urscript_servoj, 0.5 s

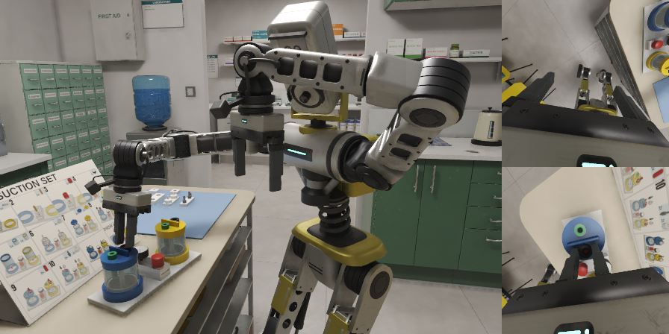R joints 86 25 -79 78 -100 88 22, 555 -97 140, 17 9 -98, 49 -87 0, 24. L joints 140 44 -109 106 128 -98 59, 360 182 333, 0 0 -100, 0 -100 0, 110. Torso joints 424. Base. Camera 715 728 520, -51 -82 -25, -85 53 -1
servoj([1.5060, 0.4319, -1.3770, 1.3541, -1.7428, 1.5399, 0.3904]) # right
rq_move(198) # right
servoj([2.4497, 0.7698, -1.8951, 1.8482, 2.2417, -1.7130, 1.0236]) # left
rq_move(0) # left
set_torso([0.424])
set_base([0.000, 0.000, 0.0000])

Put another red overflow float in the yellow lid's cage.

servoj([1.5202, 0.4409, -1.3685, 1.3622, -1.7309, 1.5571, 0.3852]) # right
set_base([0.000, 0.000, -0.0004])
